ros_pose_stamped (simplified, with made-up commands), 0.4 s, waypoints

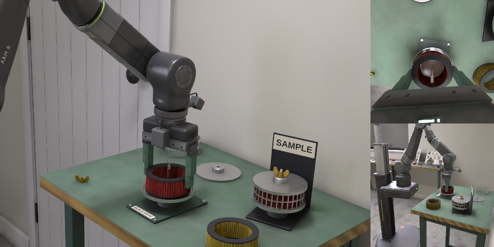R 505 -174 72, 0 0 -100, 0 -100 0, 95. Base. Camera -449 -836 577, 79 52 -32, 56 -83 4
pose: {position: {x: 0.5046, y: -0.1743, z: 0.0724}, orientation: {x: -1.000, y: 0.000, z: 0.001, w: 0.001}}
gripper: {position: 0.0953}
base: {forward: 0.0000, left: 0.0000, turn_left: 0.000}

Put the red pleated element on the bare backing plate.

pose: {position: {x: 0.5046, y: -0.1740, z: 0.0701}, orientation: {x: -1.000, y: -0.001, z: 0.002, w: 0.001}}
gripper: {position: 0.1100}
